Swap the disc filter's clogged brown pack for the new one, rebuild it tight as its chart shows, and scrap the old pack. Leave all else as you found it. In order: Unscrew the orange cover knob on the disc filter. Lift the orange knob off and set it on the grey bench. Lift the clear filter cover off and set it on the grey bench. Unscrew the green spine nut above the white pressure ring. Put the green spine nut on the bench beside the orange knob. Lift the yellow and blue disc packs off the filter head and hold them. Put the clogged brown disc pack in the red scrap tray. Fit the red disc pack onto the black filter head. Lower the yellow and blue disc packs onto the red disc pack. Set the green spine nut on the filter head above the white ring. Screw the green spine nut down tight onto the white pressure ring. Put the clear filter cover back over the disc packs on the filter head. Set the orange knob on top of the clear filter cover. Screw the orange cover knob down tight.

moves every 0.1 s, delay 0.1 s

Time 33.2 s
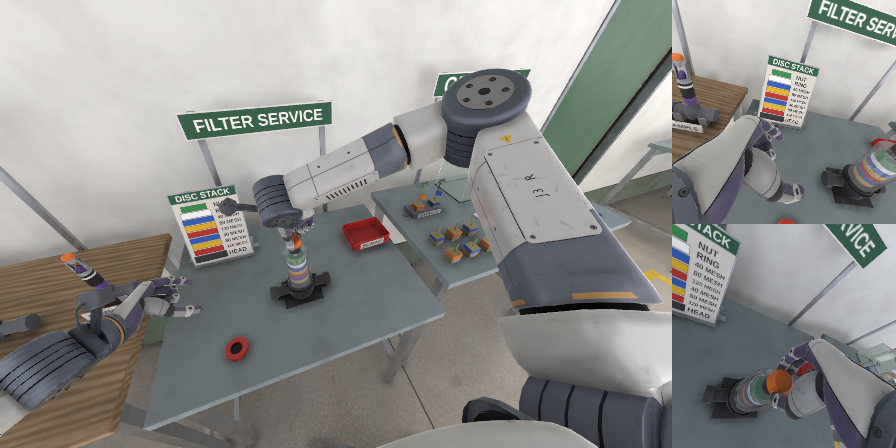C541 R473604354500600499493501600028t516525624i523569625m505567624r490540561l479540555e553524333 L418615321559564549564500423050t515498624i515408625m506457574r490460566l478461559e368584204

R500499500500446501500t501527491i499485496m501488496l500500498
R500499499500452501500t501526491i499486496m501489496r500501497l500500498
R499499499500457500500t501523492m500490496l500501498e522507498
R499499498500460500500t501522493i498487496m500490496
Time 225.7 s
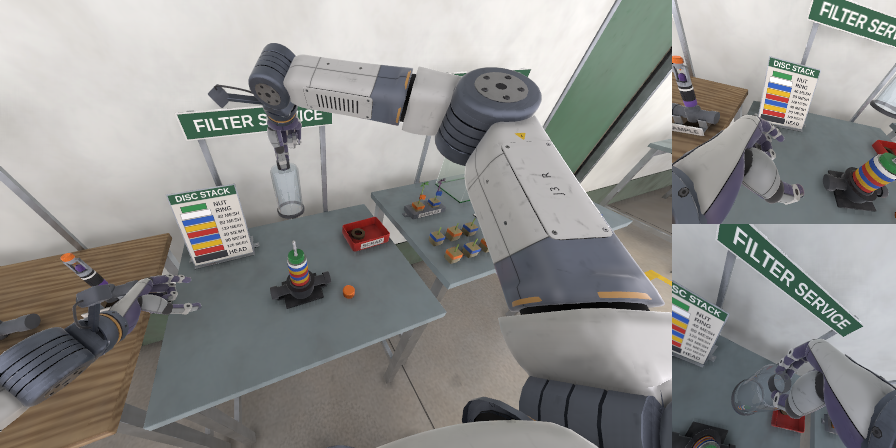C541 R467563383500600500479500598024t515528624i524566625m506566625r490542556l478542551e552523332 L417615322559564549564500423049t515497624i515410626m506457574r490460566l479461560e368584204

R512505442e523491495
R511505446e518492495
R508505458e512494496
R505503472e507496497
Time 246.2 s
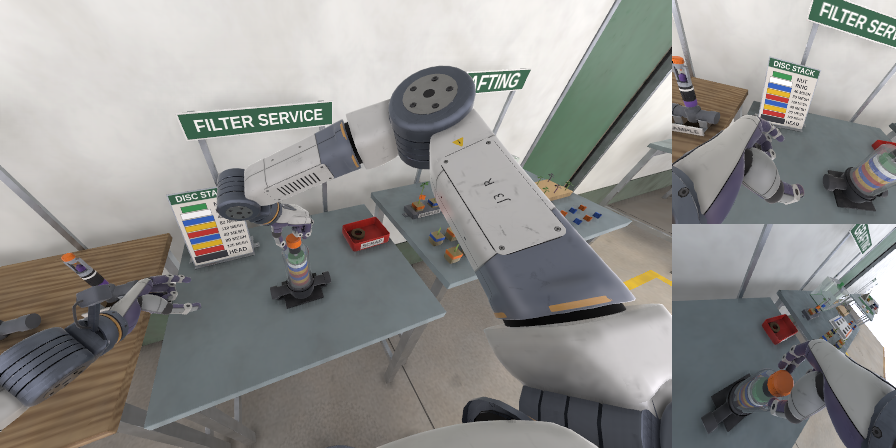C541 R473604355500600500559500581046t515517624i523577625m506578625r490541561l478540555e533524330 L417615322559564549564501423049t515497624i515410626m506457574r490460566l479461560e368584205

R500500501500440500500r500499504l500500502e552496504
R500500500500440500500
R501499500500440500500l500500501e555502500
R501500500500441501500l501500501
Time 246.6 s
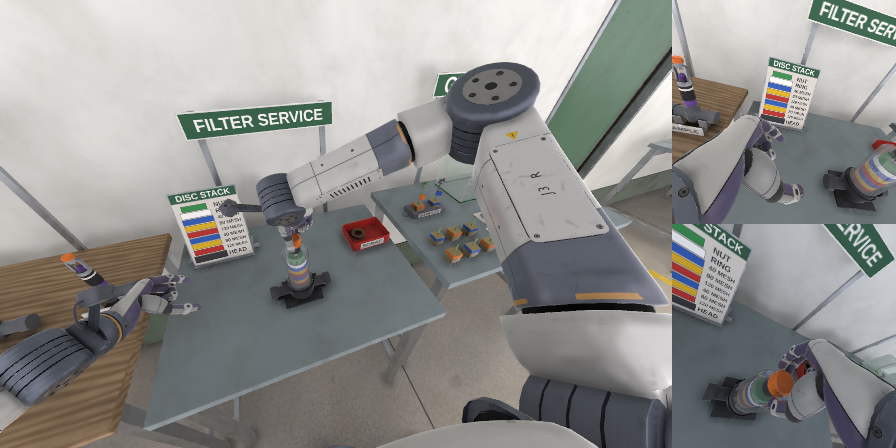C541 R473604354501600500484500599045t515517624i523577625m506577625r490540566l478540558e552523332 L417615322559564549564501423049t515497624i515410626m506457574r490460566l479461560e368584204

R501500501500447501500
R501500501500452501500e534509498
R500500501499457500500l500499501
R499500501500461500500
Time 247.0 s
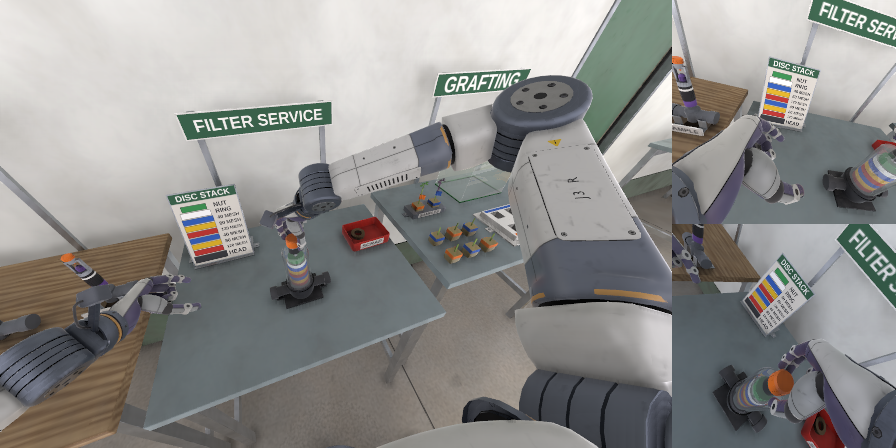C541 R473604354501600500421501561045t515517624i523577625m506577625r490540566l479540559e570526332 L417615322559564549564501423049t515497624i515410626m506457574r490460566l479461560e368584204

R499500501500463501500e515524504
R500500501500463501500e515542508
R501500502500461501500e512555510
R501501501500458500500
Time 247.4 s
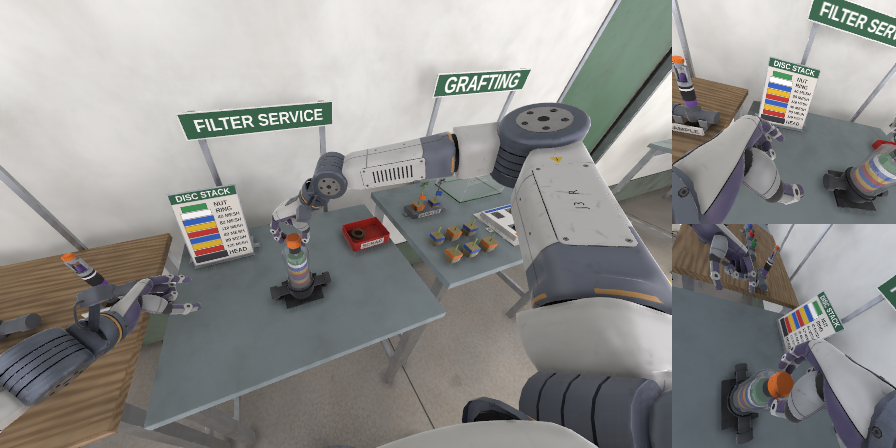C541 R473603354500600500403500523045t515517624i523577625m506577625r490540566l479539559e575534333 L417615322559564549564501423049t515497624i515410626m506457574r490460566l479461560e368584204

R501501501500454500500
R500500500500448500500
R499500499500443500500
R499500499500440500500e451517508
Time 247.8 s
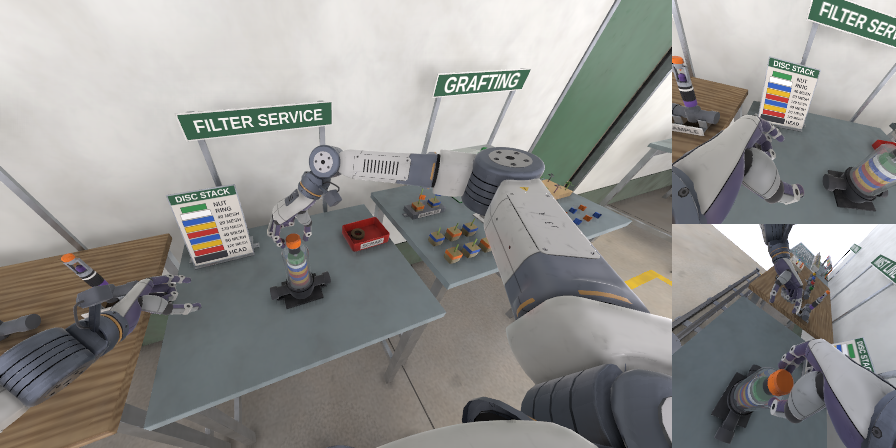C541 R474604355500600500407500463045t515517624i523577625m506577625r490540566l479539559e572550337 L417615322559564549564501423049t515497624i515410626m506457574r490460566l479461560e368584204

R499500500500440500500
R499499500500439500500e438501502 Le500501500
R499500500500440500500
R499500500501440499500
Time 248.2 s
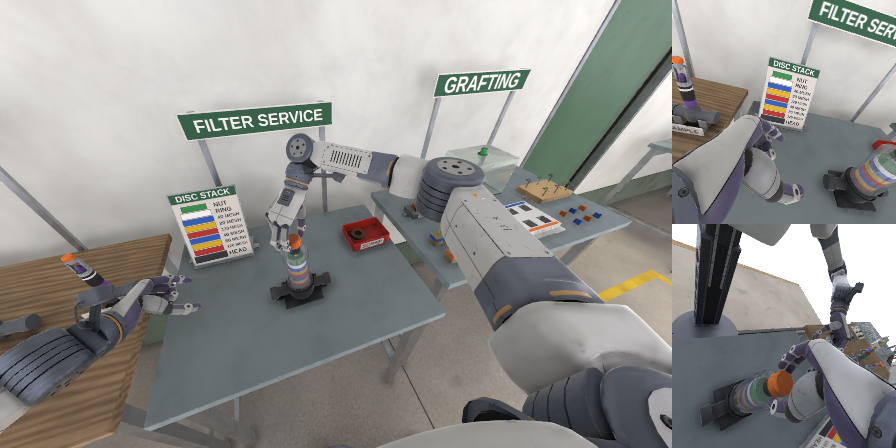C541 R473604354499600499461499408045t515517624i523577625m506577625r490540566l479539559e552556339 L417615322559564549564501423049t515497624i515410626m506457574r490460566l479461560e368584204

R500500500501440499500e442494490
R500500500501442499500e451482487
R500499501502443499500e456468486
R500499501502443499500e464461484
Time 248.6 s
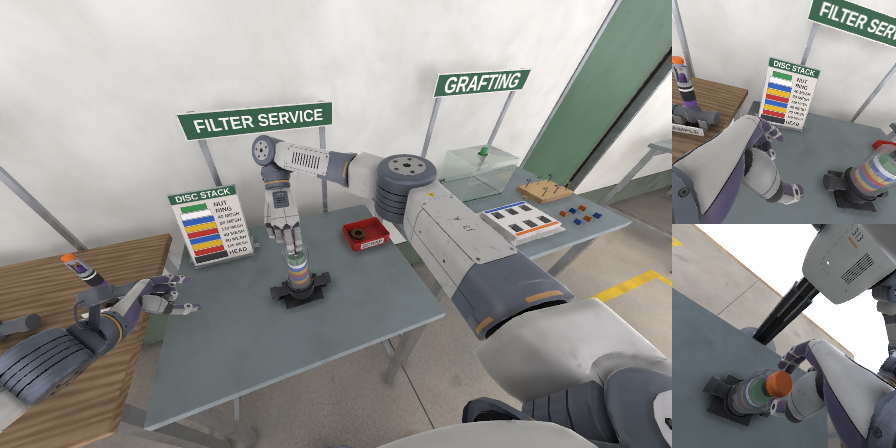C541 R473604354499600499536499407045t515517624i523577625m506577625r490540566l479539559e531553336 L417615322559564549564501423049t515497624i515410626m506457574r490460566l479461560e368584204

R501498501501446499500e475466486
R501499500500462499500
R501500501500482500500
hold
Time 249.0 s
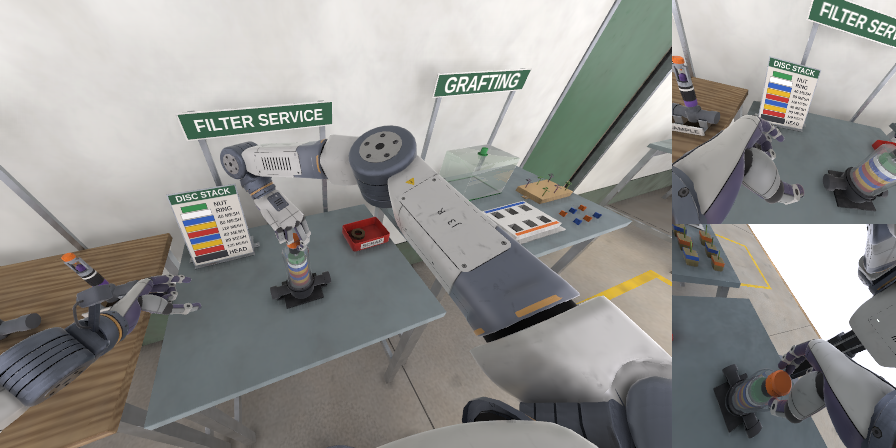C541 R473603354500600500583500444045t515517624i523577625m506577625r490540566l479539559e521541331 L417615322559564549564501423049t515497624i515410626m506457574r490460566l479461560e368584205

hold
hold
R499500499501502499500t500511500i500489500m500489500
R499500499501505499500t500508499i500496499m500497499
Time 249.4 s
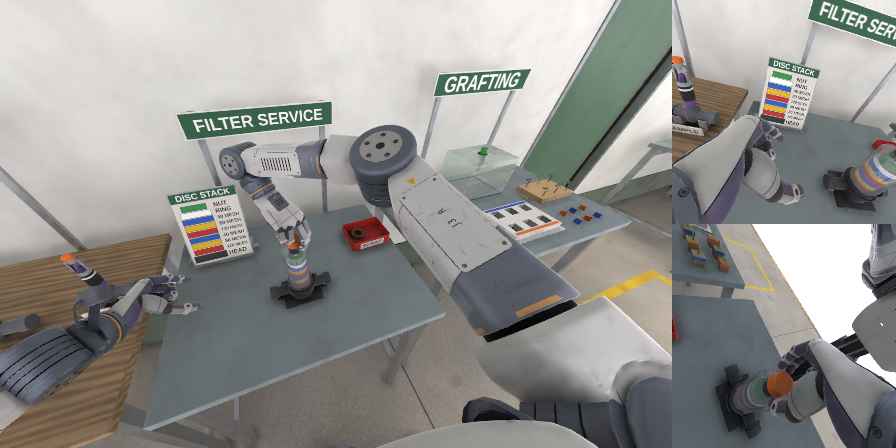C541 R473603355500600500583500444045t515517624i523577625m506577625r490540566l479539559e521541331 L417615322559564549564501423049t515497624i515410626m506457574r490460566l479461560e368584204

R500500500500513500500t500503500i500496500m500497500
R500500500500523500500t500499500i500499500m500498500
R501500500500537500500t501513497i499491499m500492499r500500499l500501499e511507506
R500500500500550500500t503527492i499485496m500486496r500500497l501500497
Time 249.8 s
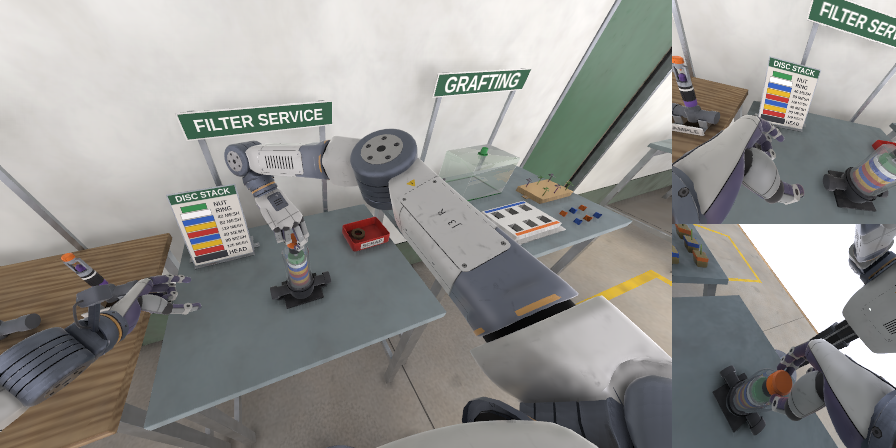C541 R473603354500600500569500428034t515522624i524571625m506571625r490540566l479539559e521543331 L417615322559564549564501423049t515497624i515410626m506457574r490460566l479461560e368584204

R501500501500557501500t504534488i498483495m500485494e534503512
R501500500500560501500r500500497l501501497
R502500500500561500500t505533488i498483495m499486495r500500497l501500497e554496512
R501500500499560500500
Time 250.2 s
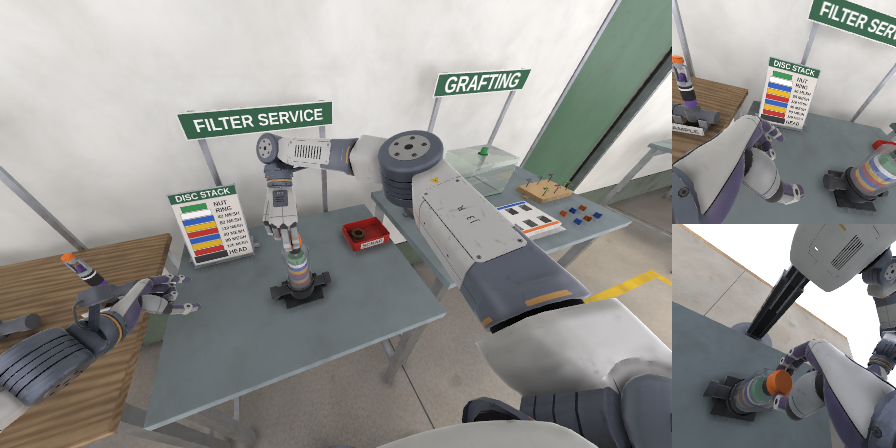C541 R473603355501600501503501400027t513525624i524568625m506567624r490540562l479540556e532544335 L417615322559564549564500423049t515497624i515410626m506457574r490460566l479461560e368584204

R501500500500560501500t506530490i498485496m499487496r500500497l500500498
R501500499500560501500t507527491i498486496m500488496r500500497l500500498
R501500499500560501500t507524493i498487497m500490497
R501500499500560501500t506522494i498488497m500491497r500501498l500501498e552476490
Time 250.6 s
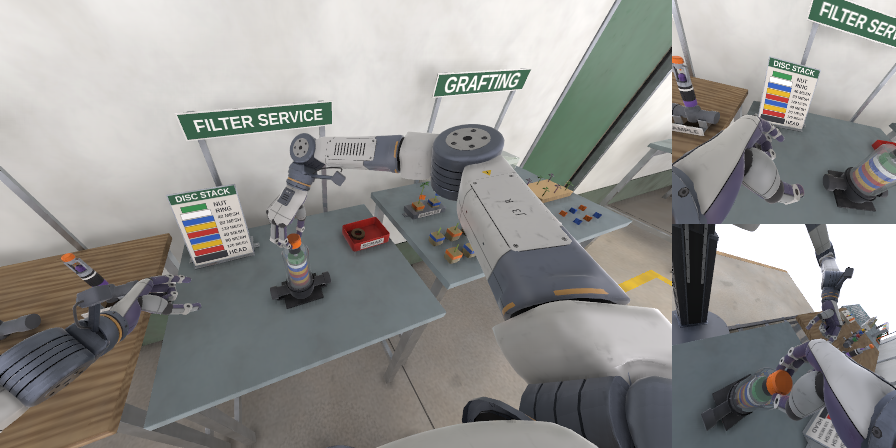C541 R473604355501600500432501427027t513525624i524568625m506567625r491540559l479540553e554542338 L417615322559564549564501423049t515497624i515410626m506457574r490460566l479461560e368584204

R501500498501559501500t506520495i498489497m500492497
R501500498501557501500t504518495i498490497m500493497e521450482
R500500498500547501500t504517496r499501499l500501499
R500500498500535500500m500494498
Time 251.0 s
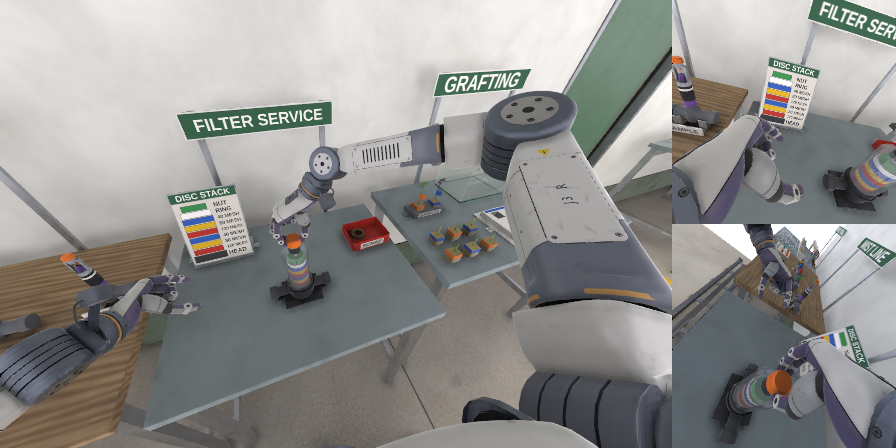C541 R473603355500600500400500494028t514525624i524568625m506567625r491541557l479541552e569531333 L417615322559564549564501423049t515497624i515410626m506457574r490460566l479461560e368584204

R499500498500528500500t505520494i498489497m500492497r499501499l500501499
R500500498500525500500t505522494i498488497m500491497r500502499
R500500498501524500500t505523493e467456477
R500500498501522500500t505524493e474469482
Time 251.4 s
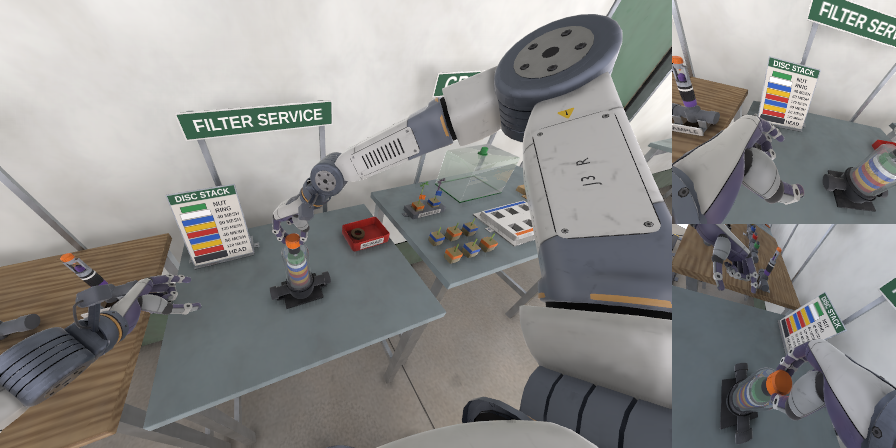C541 R473603355500600499405500531028t514525624i523568625m506567625r490542556l478542551e563513327 L417615322559564549564501423049t515497624i515410626m506457574r490460566l479461560e368584204

R500500498500520500500i498487497e483482489
R500500498500519500500e489490494
R499500498500518499500e491494496
R499500498501518499500e496499499
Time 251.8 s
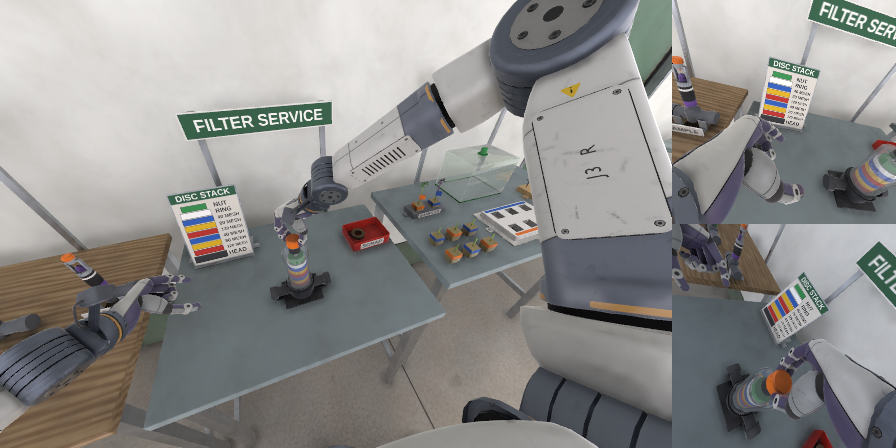C541 R473604355500600499416500555028t514525624i523569626m506567625r490543556l478542551e556505322 L417615322559564549564501423049t515497624i515410626m506457574r490460566l479461560e368584204

R499500498501518500500t505522494i499487497e501506504
R499501498500528500500t505521494i499488497e505516511
R499501499500542500500m500492497e501528519
R498500499500554500500t505520494e492539524
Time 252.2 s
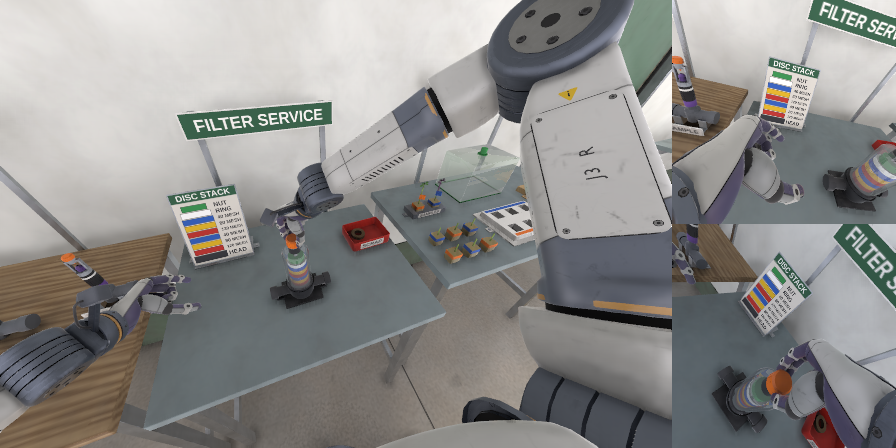C541 R473604355500600499443500582028t514525624i524568626m506567625r490543556l478542551e556509325 L417615322559564549564501423049t515497624i515410626m506457574r490460566l479461560e368584204

R498500499501560500500t505519495i498489497e475533519
R498500499500560499500
R498500499500560499500m500493498
R498500500500560499500
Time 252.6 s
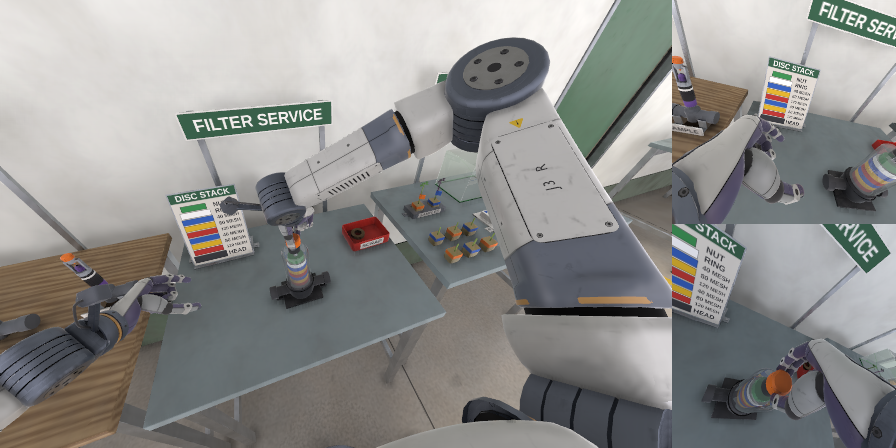C541 R473603355499600499508501600028t515524624i523568625m506567625r490543556l478542551e549517330 L417615322559564549564501423049t515497624i515410626m506457574r490460566l479461560e368584204

R498500500501560499500
R498500500500560499500
R498500500500560499500
R499500501500561499500
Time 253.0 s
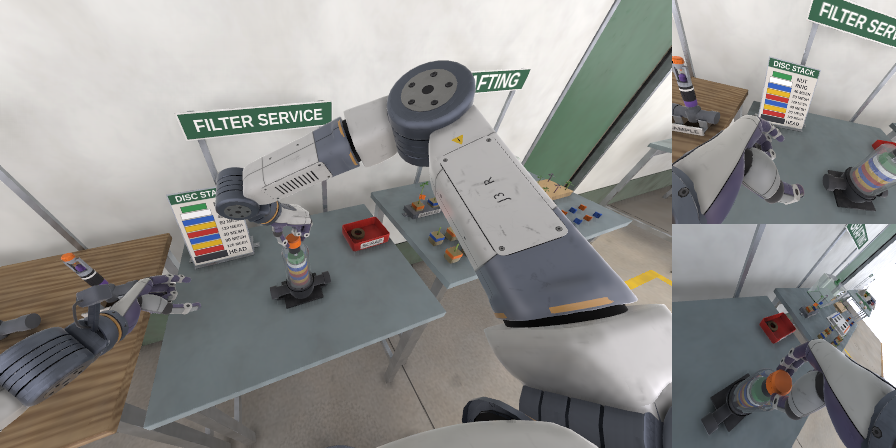C541 R473603354499600500576500566028t515524624i523568626m506567625r490543556l478542551e532522329 L417614322559564549564501423049t515497624i515410626m506457574r490460566l479461560e368584205

R499500501500560499500e471523498
R499500501500546500500
R499500501500525500500
R500500501
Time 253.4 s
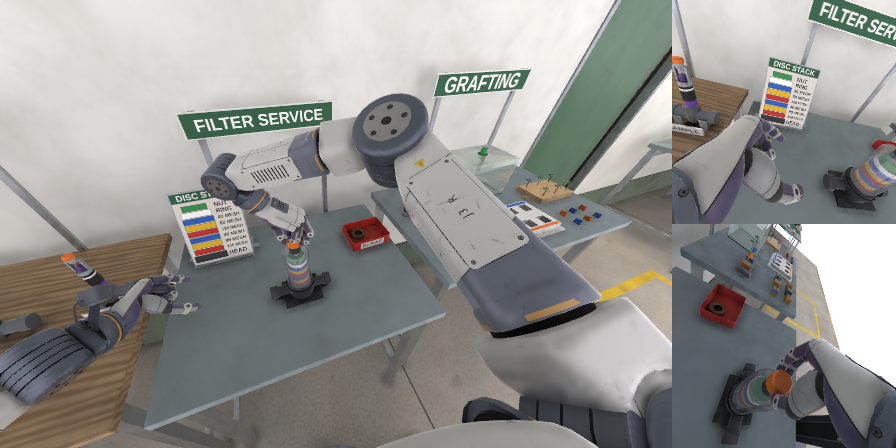C541 R473604354500600500600500503028t515525624i523569626m506567625r490543556l478542551e522531329 L417615322559564549564501423049t515497624i515410626m506457574r490460566l479461560e368584204

hold
hold
R500500501500498500500t503514497i499492498m500495498
R500500501500495500500t501504499i500498499m500498499
R500500501500487500500t500499500i500501500m500501500
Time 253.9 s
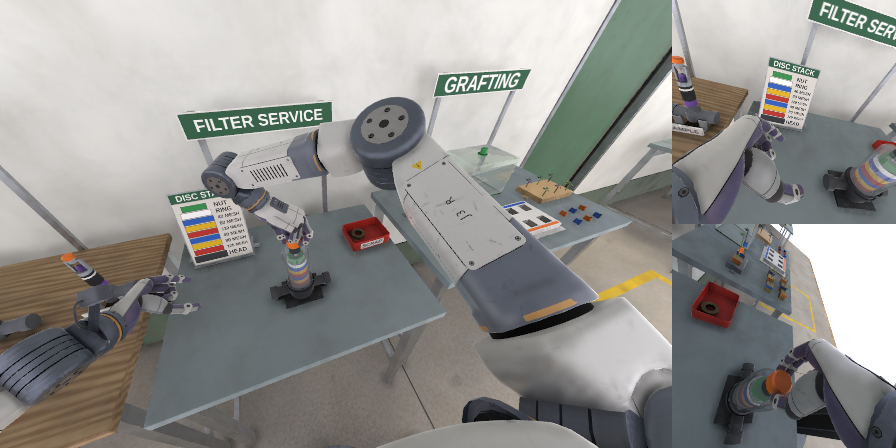C541 R473604354500600500600500500029t515524624i523569626m506567625r490543556l478542551e521532329 L417615322559564549564501423049t515497624i515410626m506457574r490460566l479461560e368584204

R500500502500477500500t500497500i500503500m500504500
R500500502500462500500t500495500i500505500m500506500
R500500501500450500500t500492500i500508500m500509500r500498503l500499501e521479500
R500500500500442500500t500495500i500506500m500509500r500498507l501498505
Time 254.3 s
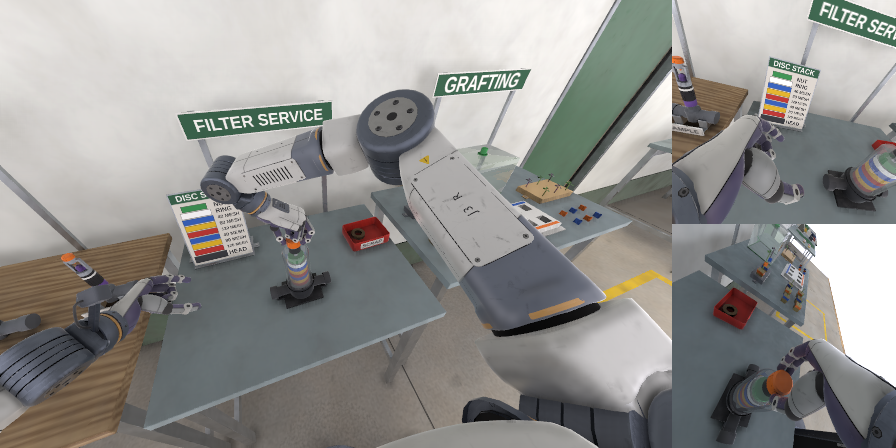C541 R473604355500600500596500527035t515521624i523572626m506571625r490543556l478542551e524529329 L417615322559564549564501423049t515497624i515410626m506457574r490460566l479461560e368584204

R501500499500440500500i500503500m500504500r500499505l500498504e540489507
R501500499500440500500r500500503l501498504
R500500500500441500500i500499500m500498500r500500502l500499505
R500500501500441500500e551495504
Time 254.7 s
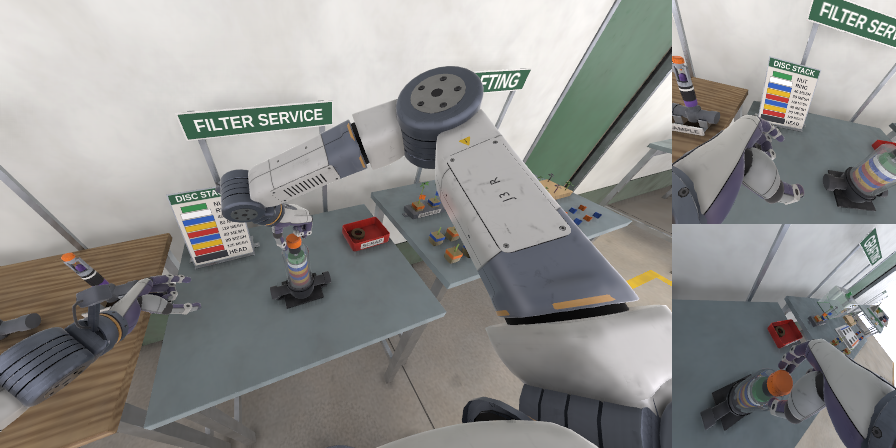C541 R473604355500600500550500587047t515516624i523577626m506578625r490541562l478539555e538524331 L417615322559564549564501423049t515497624i515410626m506457574r490460566l479461560e368584204

R500500500500441501500r500500502
R500499500500441501500r500500502e556503501
R501500500500441501500r500500502
R501500501500447500500e543508498
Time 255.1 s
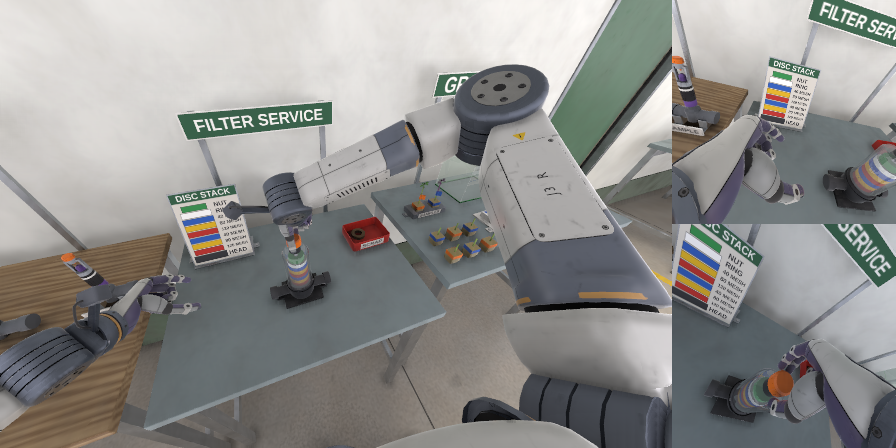C541 R473604354500600500475500597045t515516624i523577626m506577625r490541564l478539559e557524333 L417615322559564549564501423049t515497624i515410626m506457574r490460566l479461560e368584204

R501501501500453500500r500499501
R500500501500457500500
R500500501500460501500
R500500501500463501500
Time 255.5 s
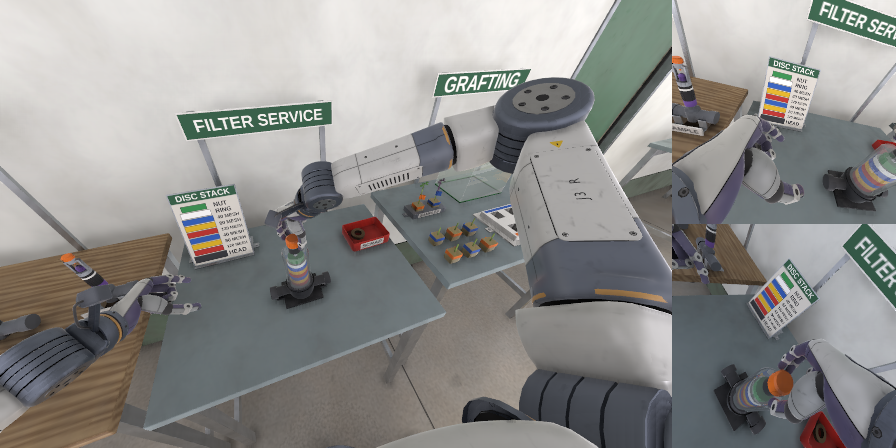C541 R473604354501600500421501561045t515516624i523577626m506577625r490540566l478539559e570527332 L417615322559564549564501423049t515497624i515410626m506457574r490460566l479461560e368584204

R500500501500464501500e514538507
R500500501500461500500e509553510
R501501501500458500500
R501501501500454500500
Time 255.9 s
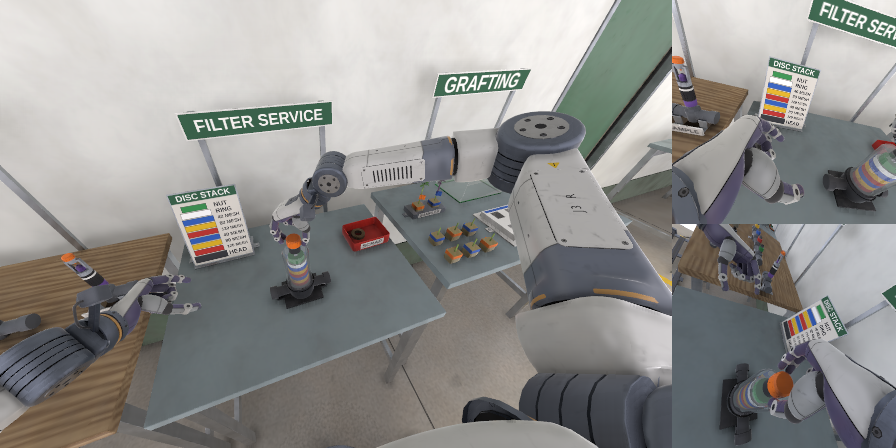C541 R473603354500600500402500517045t515516624i523577626m506577625r490540566l478539559e576539334 L417615322559564549564501423049t515497624i515410626m506457574r490460566l479461560e368584204

R500501500500448500500
R499500499500443500500
R499500499500440500500e451515508
R499500500500439500500
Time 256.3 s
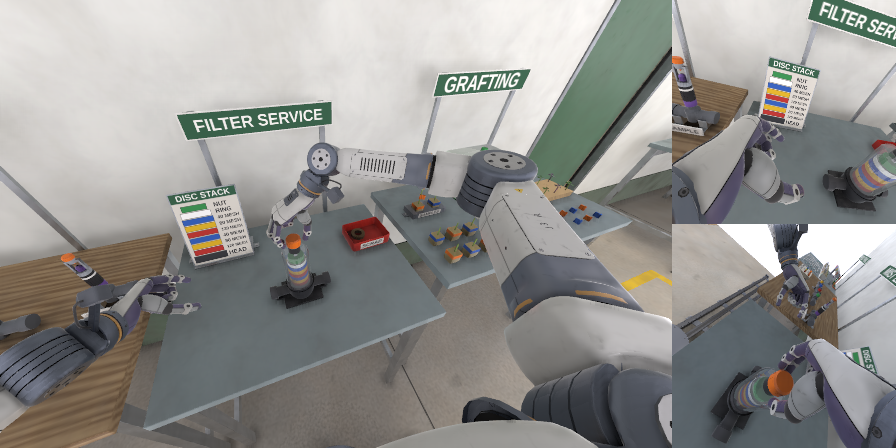C541 R473604354500600500416500446045t515516624i523577626m506577625r490540566l478539559e563554338 L417615322559564549564501423049t515497624i515410626m506457574r490460566l479461560e368584204

R499500500500439500500
R499500500500440500500e435500498
R500500500501440499500
R500499501501441499500
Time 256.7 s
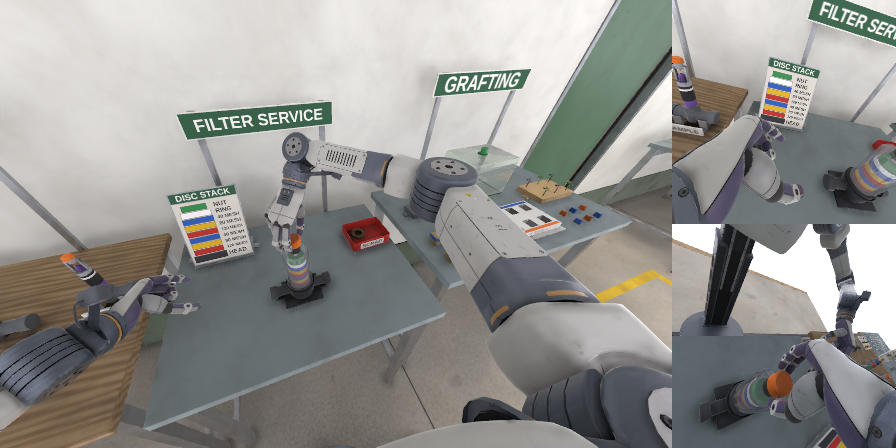C541 R473604354499600499479499402045t515516624i523577626m506577625r490540566l478539559e541555338 L417615322559564549564501423049t515497624i515410626m506457574r490460566l479461560e368584204

R500500500501442499500e448483488
R499500500501443499500e454467485
R500499501502443499500e463459484
R501499501502445499500
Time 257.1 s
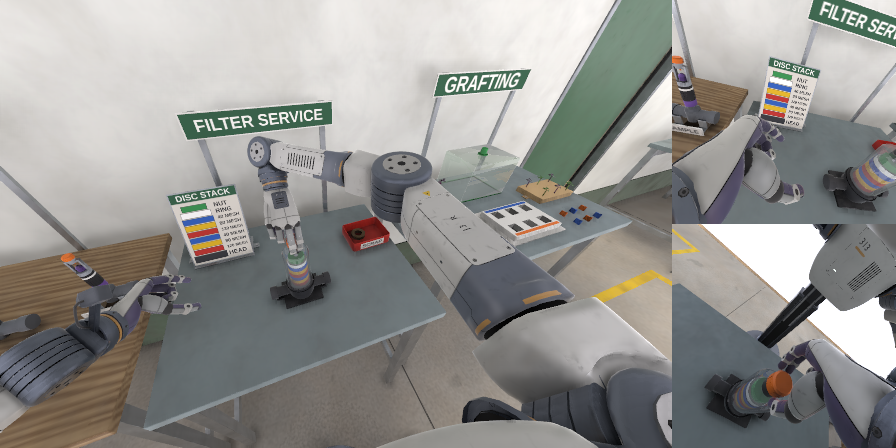C541 R473604354499600499543499410045t515516624i523577626m506577625r490540566l478539559e527550334 L417615322559564549564501423049t515497624i515410626m506457574r490460566l479461560e368584204

R501499501501462499500e488482492
R501500501500482500500
hold
R500501500
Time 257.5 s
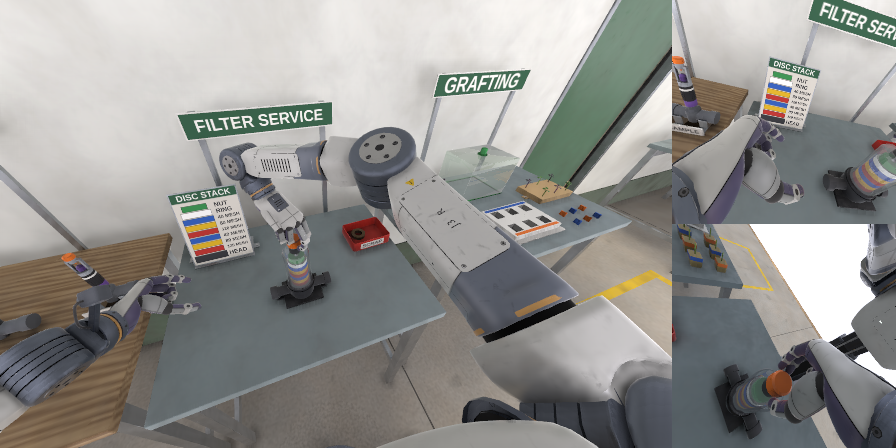C541 R473604355500600500583500444045t515516624i523577626m506577625r490540566l478539559e520542331 L417615322559564549564501423049t515497624i515410626m506457574r490460566l479461560e368584204

hold
R499500499500501500500t500511500i500489500m500489500
R499500500500503500500t500508499i500496499m500497499
R500500500500509500500t500503500i500496500m500497500
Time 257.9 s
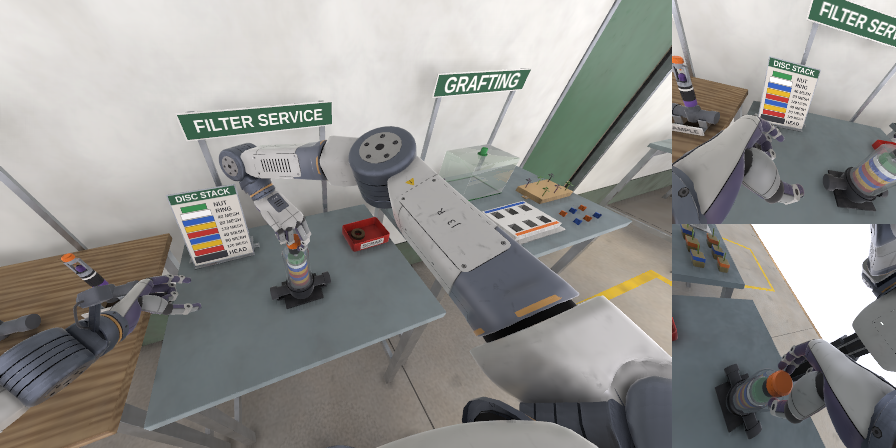C541 R473604354500600500583500444042t515518624i523575626m506575625r490540566l478539559e520542331 L417615322559564549564501423049t515497624i515410626m506457574r490460566l479461560e368584204

R500500500500517500500t500499500i500499500m500498500
R501500500500530500500t501513498i499491499m500492499r500501499l501501499
R501500501500544500500t502527492i499485496m500486496r500500497l501500497e515506507
R501501501500554500500t504534488i498482495m499485494
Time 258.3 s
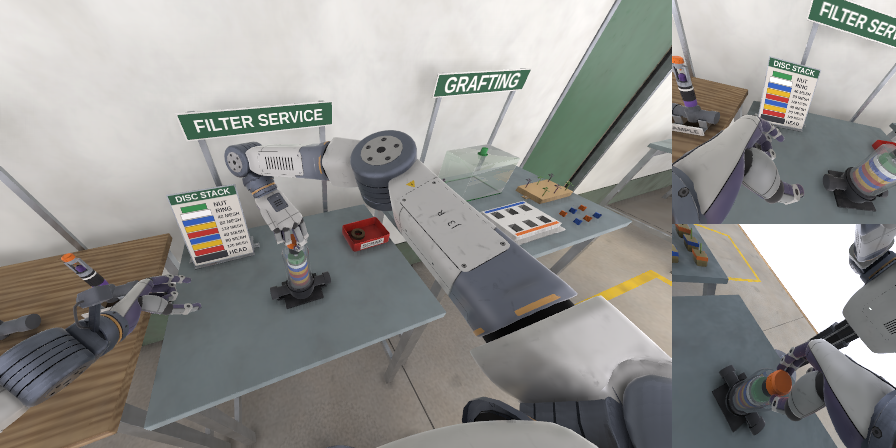C541 R473604354500600500569500428032t515523624i523569625m506569625r490540566l479539559e522544332 L417615322559564549564501423049t515497624i515410626m506457574r490460566l479461560e368584204

R501500501500559500500r500500497l501500497e538500512
R501500500500561500500i498482495m499485495r500500497l501500497
R501500500500561500500t506530489i498483495m500487495r500500497
R501500499500560500500t506528491m500488496r500500497l500500498
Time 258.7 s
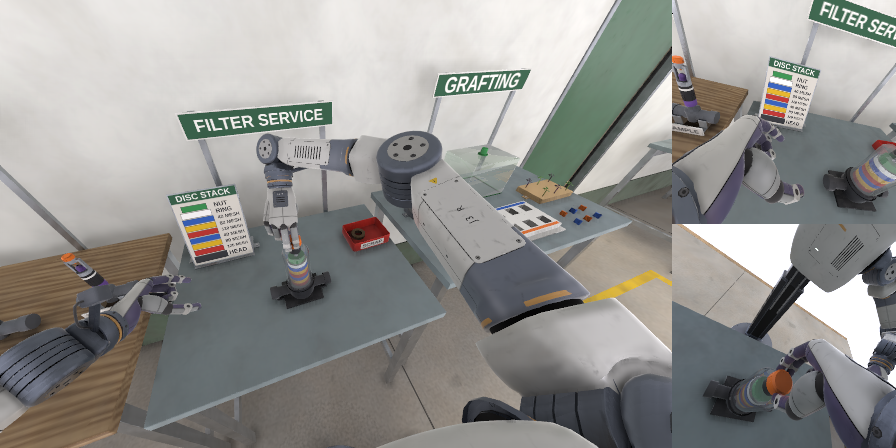C541 R473604355501600500503500400027t513525624i524568625m505567624r490540562l479539556e534544336 L417615322559564549564500423049t515497624i515410626m506457574r490460566l479461560e368584204

R501500499500560501500t506525492i497486496m500490496r500500497l500500498
R501500499500561501500t505522494i498488497m500491497
R501500499500560501500t505520495i498489498m500493498r499501498l500501498e555480493
R501500499500560501500t505518496i499490498
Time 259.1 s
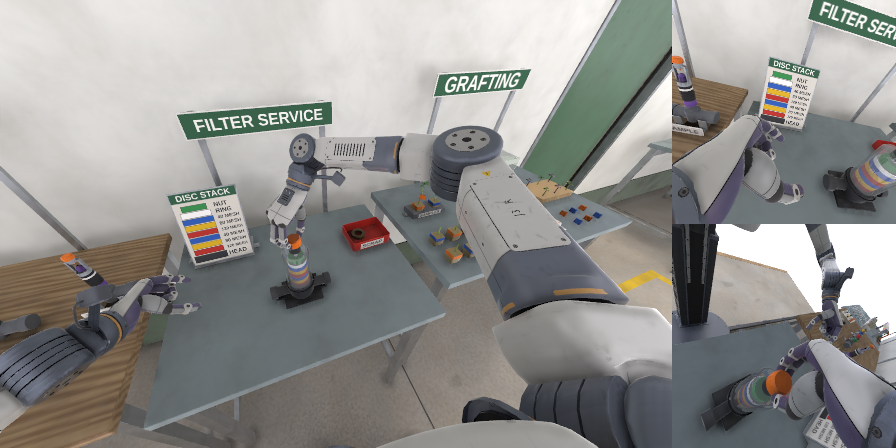C541 R473604355501600500432501427028t514525624i524568625m506567625r491540558l479539553e557542338 L417615322559564549564501423049t515497624i515410626m506457574r490460566l479461560e368584204

R501500498501557501500t505516496m500494498e530458485
R500501498500551501500t504515496i499491497m500495498r500501499l500501499
R500501497500540500500t504514496
R500501497500532500500t504515496r500501499l500501499e483451482
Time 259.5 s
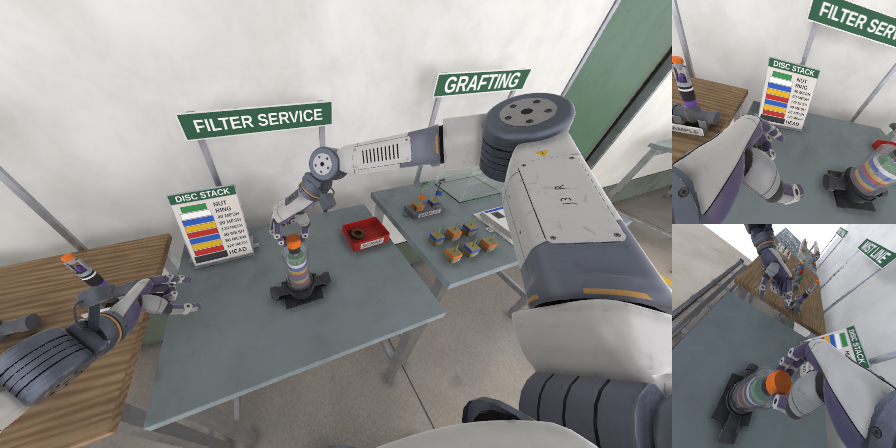C541 R473604355500600499400500499029t514524624i524568626m506567625r490541557l479541552e568525331 L417615322559564549564501423049t515497624i515410626m506457574r490460566l479461560e368584204

R499500497501526500500t504520495i498489497m500493498r500502499
R500500498501525500500t505526492i498487496m500490496l500501500
R500500498501523500500t506528491i498486496m500489496e469462479
R500500498500521499500i498485496e480477486
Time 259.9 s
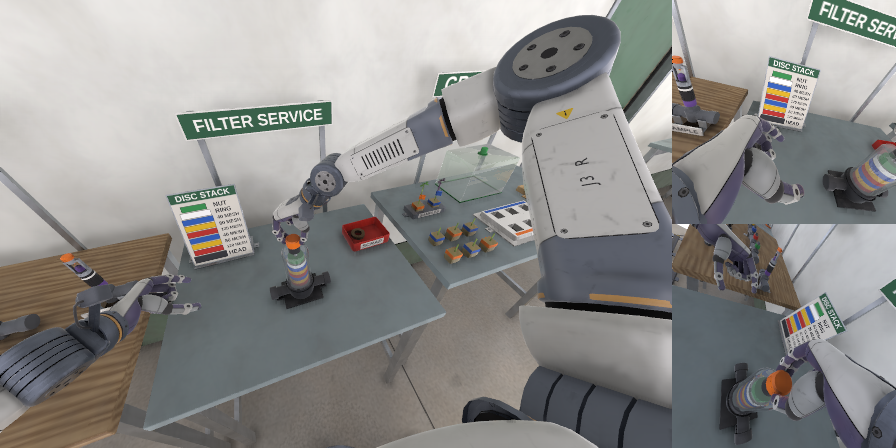C541 R473604355500600499405500530028t514524624i524568625m506567624r490543556l478541551e561511325 L417615322559564549564501423049t515497624i515410626m506457574r490460566l479461560e368584204

R500500498500519500500e489489493
R500500498500519500500e490492495
R499500497500518500500t506525493i498486496m500490497e493496497
R498500497500518499500t505523493i498486496m500491497e498503502
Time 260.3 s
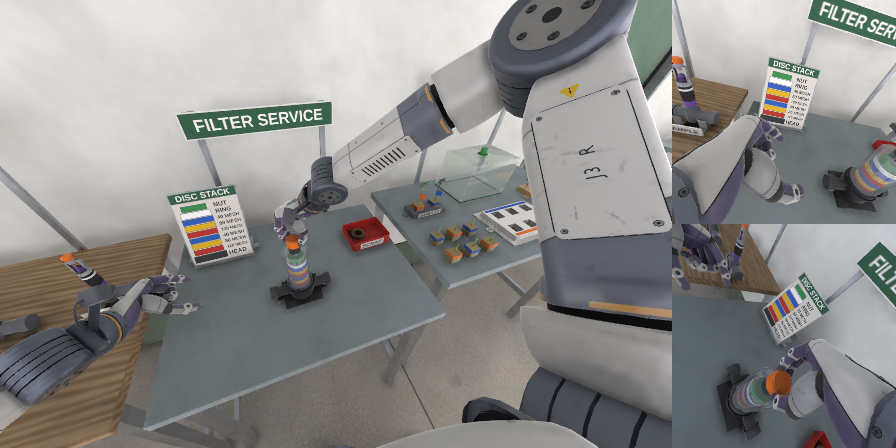C541 R473604355499600499416500554028t515525624i524568625m506567624r490543556l478542551e556505321 L417615322559564549564501423049t515497624i515410626m506457574r490460566l479461560e368584204

R498501498500521499500t505522494i498487496e503510507
R498501498500533499500t505521494m500492497e504522515
R498501498501547500500t505520495i499488497e498533521
R498500498501557500500i499489497m500493498e486538523
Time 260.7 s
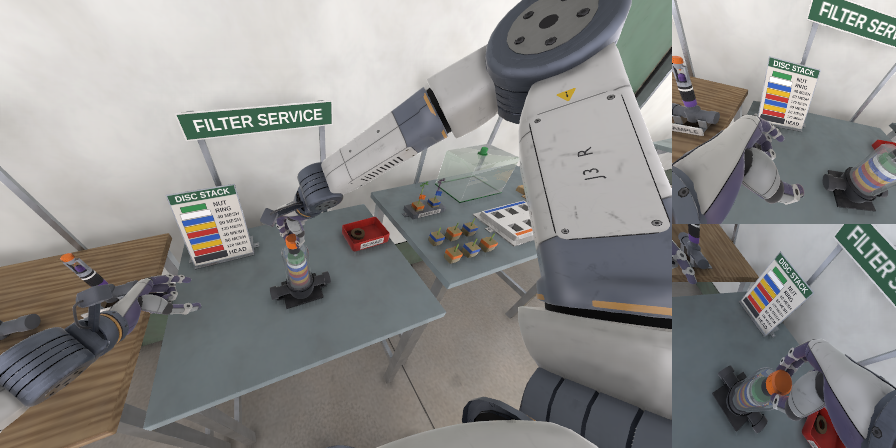C541 R473604355500600499436501577028t514524624i523568625m506567625r490543556l478542551e556508324 L417615322559564549564501423049t515497624i515410626m506457574r490460566l479461560e368584204

R498500498501560500500
R498500499500560499500
R498500499500560499500e450513501
R498500499500561499500
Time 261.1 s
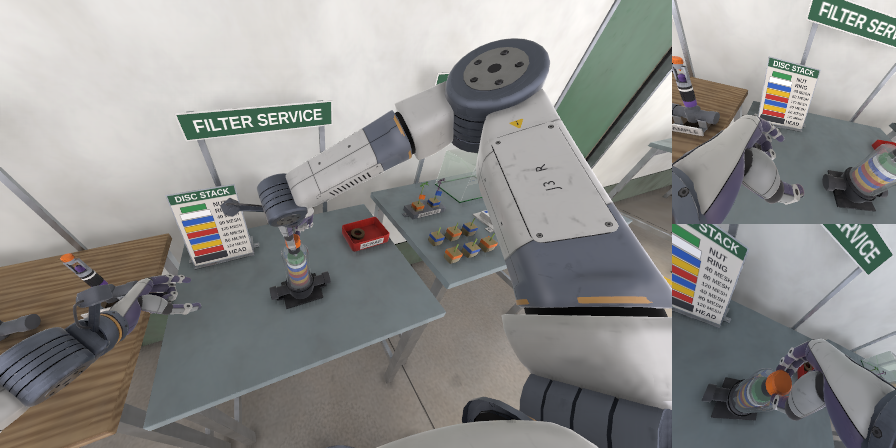C541 R473604355499600500505501600028t514524624i524568625m506566625r490543556l478542551e547518330 L417615322559564549564501423049t515497624i515410626m506457574r490460566l479461560e368584204

R498500500500561499500
R498500500500560499500
R498500500500560499500e462520497
R498500501500560499500
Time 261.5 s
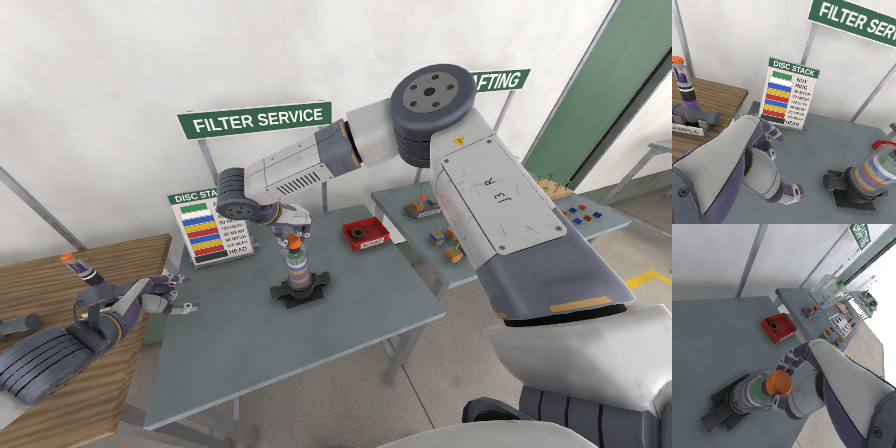C541 R474604354499600500575501567028t514524624i524568625m506567625r490543556l478542551e531524330 L417614322559564549564501423049t515497624i515410626m506457574r490460566l479461560e368584204

R498500501500556499500
R499500501500538500500
R499500501500518500500t506519495
hold
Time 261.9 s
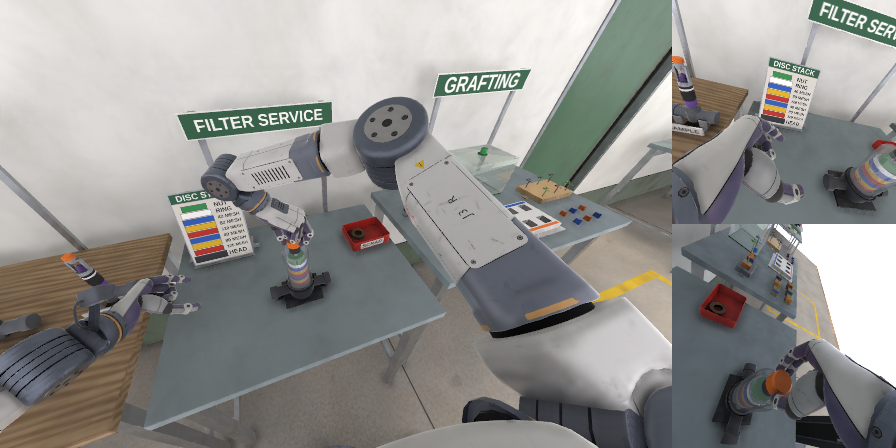C541 R473604354500600500600500503028t515524624i524568625m506567625r490543556l478542551e521533329 L417615322559564549564501423049t515497624i515410626m506457574r490460566l479461560e368584204

hold
hold
R500500502501498500500t502510498i499494499m500496499
R500500502501494500500t499500500i500499500m500500501
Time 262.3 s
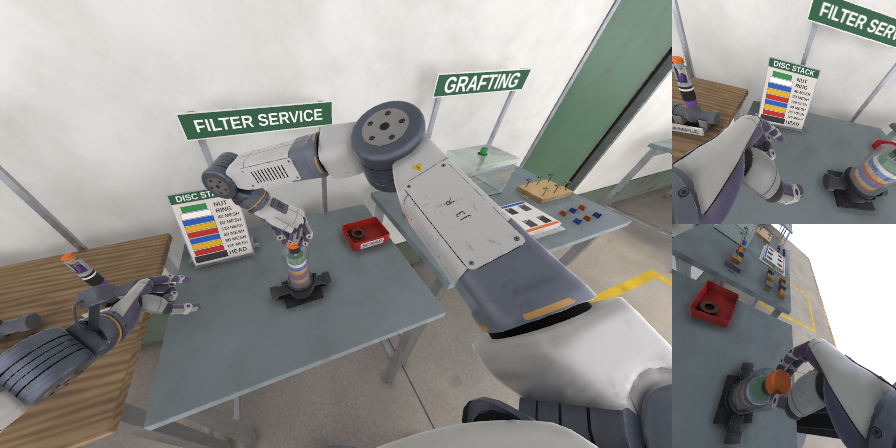C541 R473604354500600500600500499028t516524624i524568625m506567625r490543556l478542551e521533329 L417615322559564549564501423049t515497624i515410626m506457574r490460566l479461560e368584204

R500500502500486500500t500498500i500502500m500502500e502491498
R500500502500477500500t500496500i500504500m500504500
R500500502500462500500t500493500i500508500m500510500r500499502l500499501
R500500501500450500500m500510500r500497503l500500503
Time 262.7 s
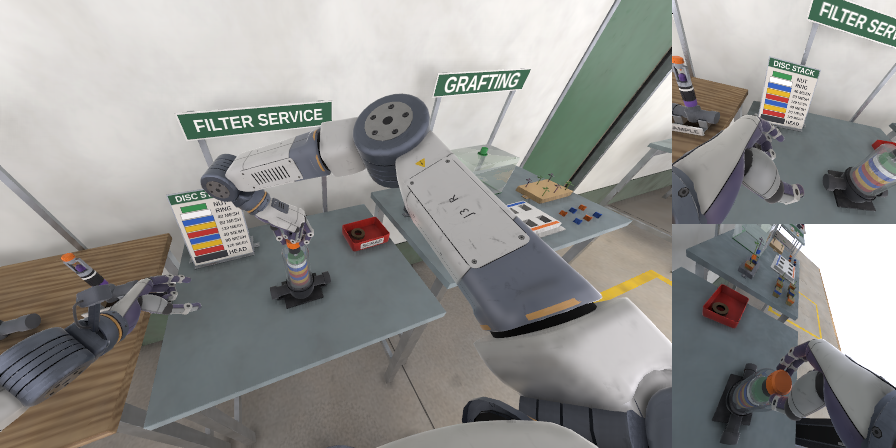C541 R473604354500600500599500515033t516522624i524571626m506569625r490543556l478542551e522530329 L417615322559564549564501423049t515497624i515410626m506457574r490460566l479461560e368584204

R500500500500442500500t499496500i500504500r500498506l500499503e530478502
R500500499500440500500t500499500m500502500r500499504l501498506e539489507
R500500499500440500500m500499500r500500503
R500500500500440500500r500500502l500500503
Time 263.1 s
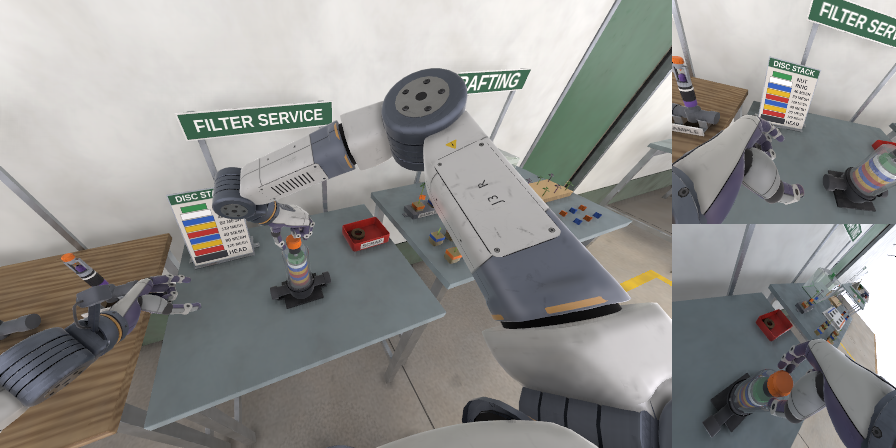C541 R473604355500600500566500575047t515516624i524577626m506579626r490540561l478541555e533524330 L417615322559564549564501423049t515497624i515410626m506457574r490460566l479461560e368584204

R501500501500441500500r500500502l500500502
R501500500500441500500r500500502e555500503
R501500500500441501500r500500502
R500499500500442501500r500500502e552506499
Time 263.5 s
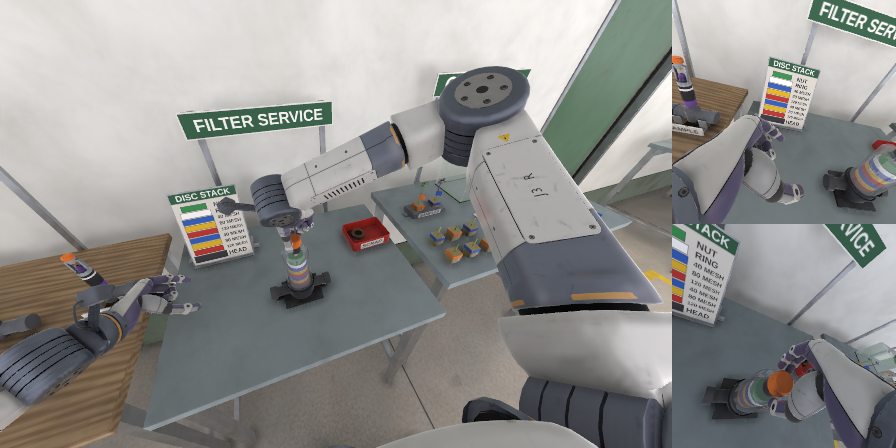C541 R473604354500600500494501600046t515516624i524577626m506577626r490540564l478540559e552524333 L417615322559564549564501423049t515497624i515410626m506457574r490460566l479461560e368584204

R500500501500446501500r500500502l501500501
R500500501500453501500
R500501501499458500500e523508498
R500500501500460500500
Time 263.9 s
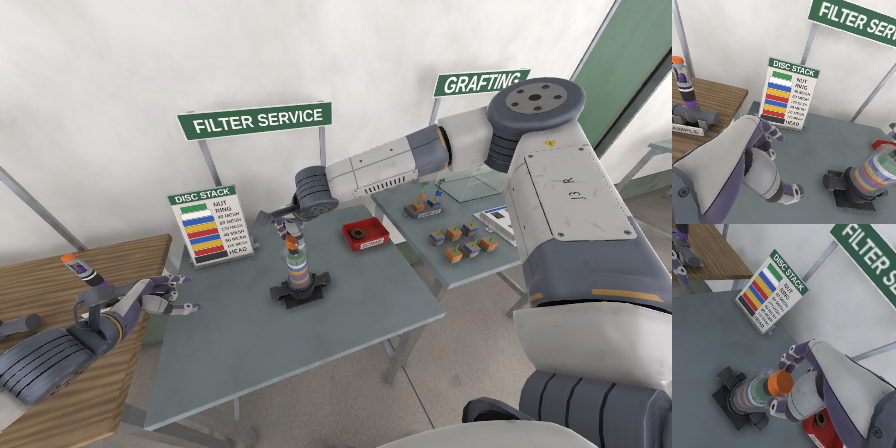C541 R473604354500600500425500567046t515516624i524577626m506577626r490540566l479539560e570528332 L417615322559564549564501423049t515497624i515410626m506457574r490460566l479461560e368585204

R500499502500463501500
R500500501500463501500e513536507
R500501501500461500500e510553510
R500501501500457500500e504562510
